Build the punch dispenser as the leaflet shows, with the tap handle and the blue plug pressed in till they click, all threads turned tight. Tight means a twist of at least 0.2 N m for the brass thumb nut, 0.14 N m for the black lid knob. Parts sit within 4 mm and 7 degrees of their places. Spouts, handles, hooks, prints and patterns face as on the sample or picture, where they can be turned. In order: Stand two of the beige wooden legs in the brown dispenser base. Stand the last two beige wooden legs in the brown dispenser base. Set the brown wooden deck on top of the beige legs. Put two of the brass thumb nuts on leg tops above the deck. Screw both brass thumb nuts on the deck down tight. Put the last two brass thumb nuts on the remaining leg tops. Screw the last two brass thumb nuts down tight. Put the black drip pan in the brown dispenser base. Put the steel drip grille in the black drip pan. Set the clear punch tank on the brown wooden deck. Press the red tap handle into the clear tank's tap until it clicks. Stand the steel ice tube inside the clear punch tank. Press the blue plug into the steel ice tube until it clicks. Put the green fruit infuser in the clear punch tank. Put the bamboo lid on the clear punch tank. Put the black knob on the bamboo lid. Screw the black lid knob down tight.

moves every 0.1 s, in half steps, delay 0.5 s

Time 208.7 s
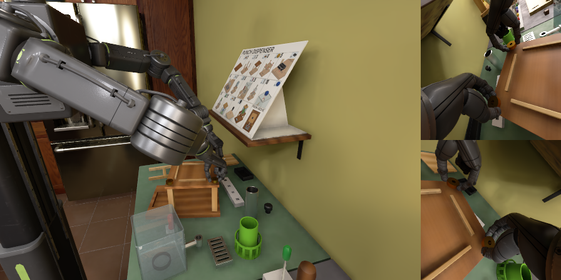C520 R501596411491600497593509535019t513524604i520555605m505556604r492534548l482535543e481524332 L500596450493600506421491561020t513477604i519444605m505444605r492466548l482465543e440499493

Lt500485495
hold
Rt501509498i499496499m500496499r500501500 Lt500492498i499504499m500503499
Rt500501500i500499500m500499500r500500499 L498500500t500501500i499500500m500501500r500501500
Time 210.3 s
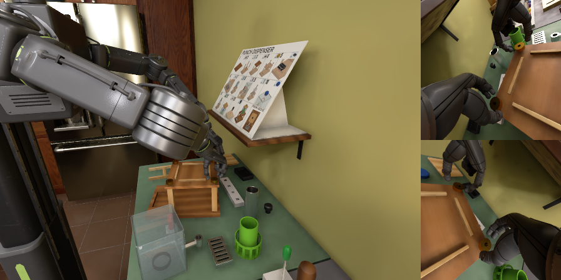C520 R501593411493600495583509555035t512516604i520563605m505564605r491534550l482534545e483520330 L500593450491600504411490544036t513485604i520436605m505436605r492465549l482466545e436502497

R506494501502416498500r500500502l500500501 L496498499502394498500e542510449
R500494502504438501500l500500501 L496498499502426500500
L496498497502458500500l501501501
R494498499
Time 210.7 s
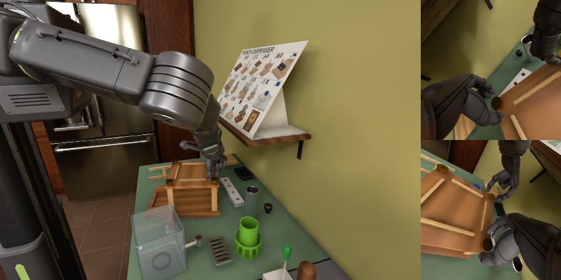C520 R500593410496599490529511595037t512514604i520564605m505565605r492534553l482533548e487508329 L500592450491600498402490480038t513486604i520435605m505435605r492466554l482466548e433512496

hold
hold
hold
hold
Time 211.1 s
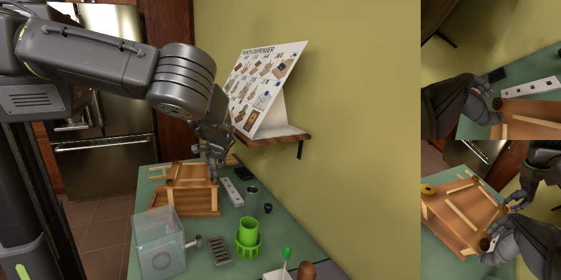C520 R501592411501600490486510598038t512514604i520565605m505565605r492534555l482533550e489505333 L500592451494600494427491432038t513486604i520435605m505435605r492466555l482466549e438516489

R498514500t501502500i500499500m501499500 L498514500t500498500i500502500m500502500e512492490
R498526500t501508500i500493500m501493500 L498526500t500492500i500508500m500508500e515494485
R498524500t500512500i500489500m500489500 L500522500t500488500i500512500m500512500e513494486
R498512500500500498500i500489500m500489500 Lt500497500i500501500m500501500
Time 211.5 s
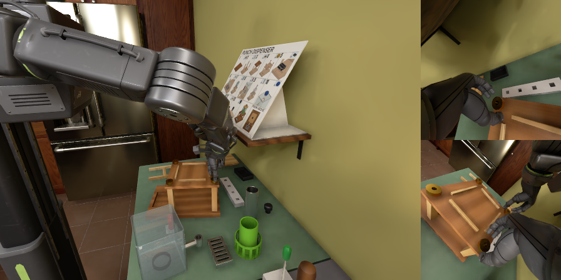C520 R501592411501600491482509598038t512514604i520565605m505565605r492534556l482533550e488507332 L500592450494600494431491429038t513486604i520435605m505435605r492466555l482467550e439516488

Rt500503500i500499500m500499500 L498500500500502500500t500491498i499504499m500504499r500500499l500500499
R498498500500504498500t501509497i499498499m500498498r500500498l500500498 L496498499500508500500t501485495i499506498m500505497r500500497l500500498
R498498500500524500500t502517494i499496498m500495497 L498498500500544500500t502481494i499510498m500509497
R500500500500544500500t502517494i499493498m499492497r500500497l501500498 L500500498500582500500i499509498l501500498
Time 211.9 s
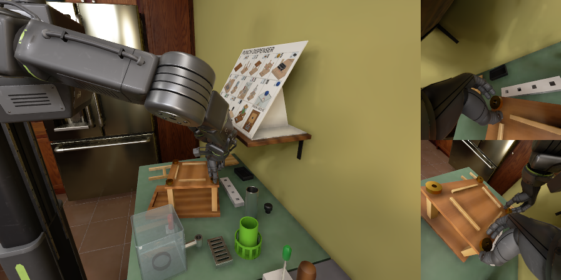C520 R501595411501600491482509598031t513518604i520561605m506561605r492534556l482533550e488508333 L500595450494600494430491429030t513482604i520440605m505440605r492466555l482467550e440515487

R498498500500560500500t501516495i499492498m499490497l501501498e506476499 L500498498500612500500i499510498m500507498r500500498l501500498
R496498501500564500500r500500498 L498498498500622500500t502483495r500500498
R496498499502566500500i499492498r500500498l500500498 L498498498500616500500r500500498l500500498
R498498500502566500500r500500498l500500498 L496498497500606500500i499509497r500500498l500500498e501452516
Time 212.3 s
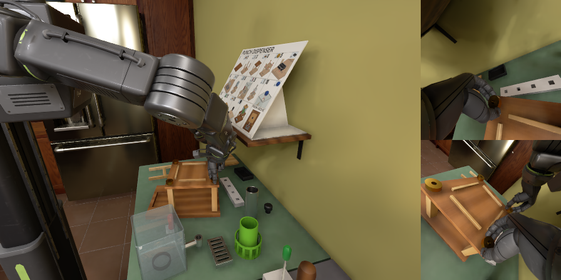C520 R501596411502600491484509598021t513524604i520556605m505557605r492534555l482533549e488509333 L500596450494600494428491431020t513476604i520443605m505444604r492466554l482467549e441514487

R500498498502568498500 L496498497498588498500
R500498498500572498500r500500498l500500498 L496498497498574500500r500500498l500499498e515462497
R500498498500582498500 L496498497498560500500e516474491
R502498498500596498500 L498498498500554500500e517478487
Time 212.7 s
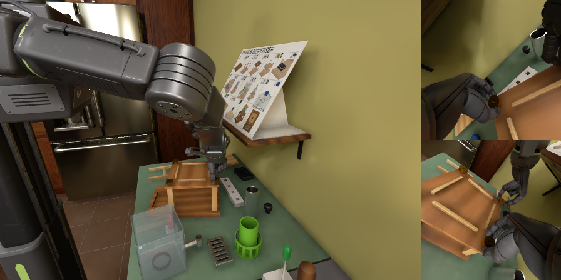C520 R501596411499600490516510598019t512524604i520555605m505556605r492534552l482534547e489506333 L500596450491600499402491485019t513476604i520444605m505445604r492466551l483467546e437510493

R500498498500610498500r500501498l500501499 L499498496500550500500e519480483
R500498498500614498500e482550539 L499498496500546498500r500499499l500499499e512494490
R498498498500586498500 L498498498500532498500
R498498498500548498500 L498498498500518498500
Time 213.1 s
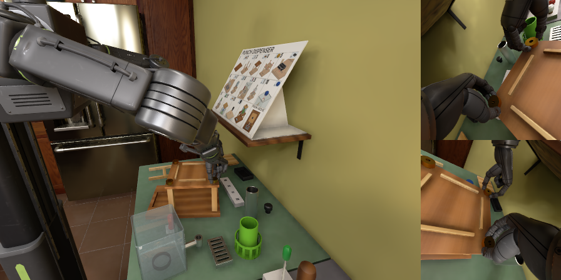C520 R501596411495600492552509585019t512524604i520555605m505556605r492534550l482534545e486514328 L500596450491600503407491535019t513476604i520444605m505445604r492466549l482467544e437503495

hold
R498498498500506500500 Lr499499499
hold
hold
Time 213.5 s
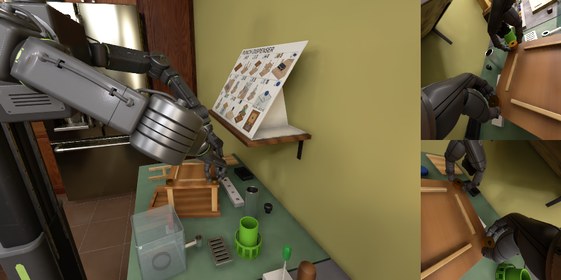C520 R501596411492600496591509540019t512524604i520555605m505556605r492534548l482534543e482523330 L500596450493600505420491559019t513476604i520444605m505445604r492466548l482466543e440500494

R498498500500498500500t501508498i500497499m500495499 Lt500491498i499505499m500503499
Rt500501500i500500501m500499500 L498498500t500501500i500501500m500501500r501501500e496510501
Rt500499500i500501500m500501500 Li500499500m500499500e493514505
R498496498500498500500t500499500i500502500m500502500 L498496500500498500500t500501500i500498500m500498500
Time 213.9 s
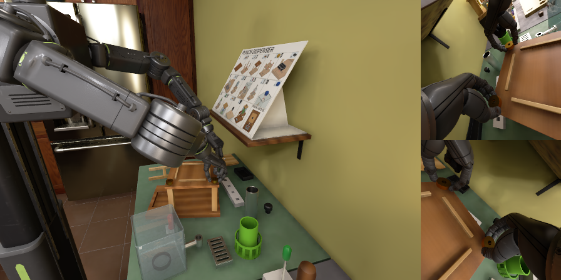C520 R501596411492600498596508527019t512524604i520555605m505556605r492534548l482534543e481525333 L500596451494600506423491563019t513476604i520444605m505445604r492465547l482465543e440500494

R499486496500486500500t500498500i500502500m500502500 L496486497500486500500t500501500i500497500m500497500e488506510
R501474494500470500500t500498500i500503500m500503500 L495474495500472500500t500502500i500497500m500497500e483502517
R501476496500436500500t500492500i500506500m500506500r500500502l500499502e516456468 L493476495500452500500t500508500i500494500m500493500r499500503l500501503e474520519
R498484498500404500500i500506500r500499503l501498503e520444467 L494484497500432500500t499507500r500501503
R498492498500384500500i500505500l500499504e523434476 L498492500500410498500m500495500r500501506l500501505
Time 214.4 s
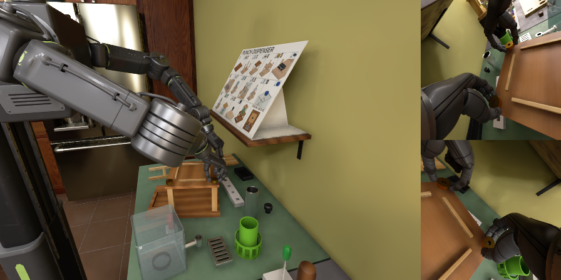C520 R501596411492600497596508528021t512523604i520556605m505557605r492534548l482534543e481525333 L501596451494600506423491563022t514478604i520443605m505445605r492465547l482465543e439501494

R496496499500378500500r500500505e527424495 L502496502500392498500
R498498500502384500500r500500504l500500502 L504498503501378496500
R498496500502392502500l501499502 L502498502501372496500r499499503l501501503e513552464
R504494499502402500500m501500500r500500502e521442541 L500498502501378496500
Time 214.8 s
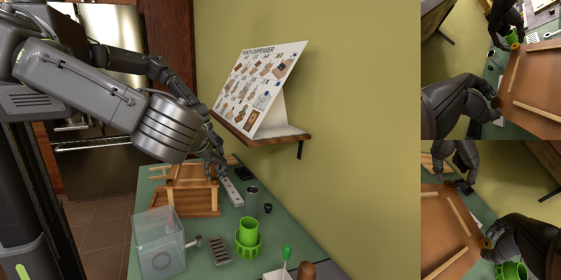C520 R502593410492600496590509543028t512520604i520559605m505561605r492534548l482534544e482522330 L500593450492600505415491553028t514480604i520439605m505441605r492466547l482465543e436503497

R508494500502410498500l500500501 L498498502500386498500l500500501e538522448
R504494501504426499500l500500501 L496498499500408498500r500500501e542504453
R496496501504450501500 L494498497502442500500
Rl500500501
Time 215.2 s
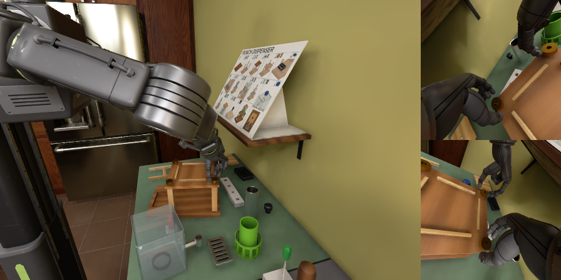C520 R501593410496599491543510590037t512514604i520564605m505565605r492534553l482533548e487510328 L500592450490600500401490499037t513486604i520436605m506436605r492467553l482466548e432512497

hold
Ll501501501
hold
hold
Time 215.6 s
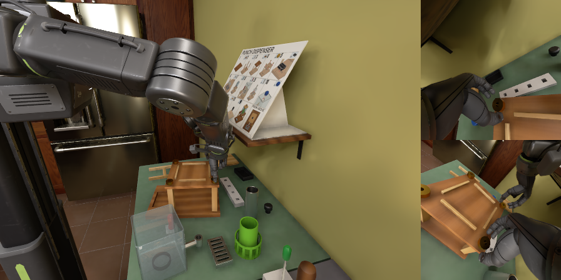C520 R502592410501600490492510599038t512514604i520564605m506565605r492534555l482532549e489505332 L500592451494600494422491438038t513486604i520436605m506436605r491466555l482467550e437517490

hold
R498514502t501505500i500496500m500495500 L498514498t500495500i500505500m500504500e508498491
R495526503t501510500i500490500m500489500 L498528498t500489500i500510500m500510500e513496486
R495524503t500512500i500489500m500488500 Lt500488500i500511500m500511500e512496488
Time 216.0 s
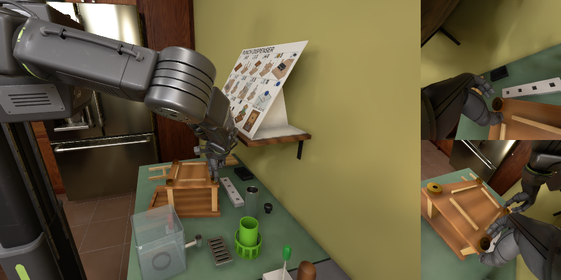C520 R502592410502600492481509598038t512514604i520564605m506565605r492534555l482532550e488507332 L500592450494600494430492429038t513486604i520436605m506436605r492466556l482467550e439516488

Rt500504500i500499500m500498500 Lt500495499i500502500m500501500r500500499l500500499
R498502500t501510498i499497499m499497498r500500498l500501498 Lt501489497i499504499m500503499r500500498l500500498
R498500500500506500500t502518494i499495498m499494496l501500498 L498500500500508500500t502482494i499507497m499506497r500500497
R498500500500524498500i499492498m499492497r500500497 L500500500500544500500i499509497m499508497l501500498
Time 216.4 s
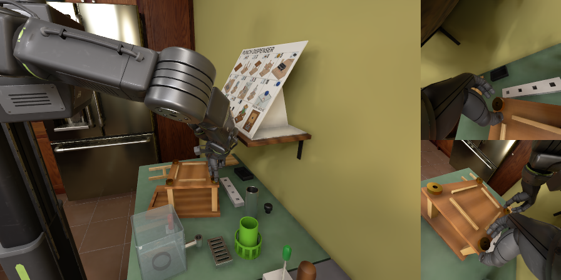C520 R502593410502600491481509598037t512515604i520564605m506564605r492534555l482532550e488507332 L500593450494600494430492429036t513485604i520436605m506437605r492466556l482468550e439516488

R500498500498546498500t501517495i499491498m500491497l501501498e507470505 L500500500500582500500t502483495i499510497m499509497r500500498l501500498
R498498500500560500500m500490497r500500498l501500498e505476497 L498498500498612500500m500508498r500500498
R496498499500566500500r500500498 L498498500498622500500m500507498r500500498l500500498
R496498499502566500500m500491497r500500498l500500498 L498498498500618500500t501483495r500500498l500500498
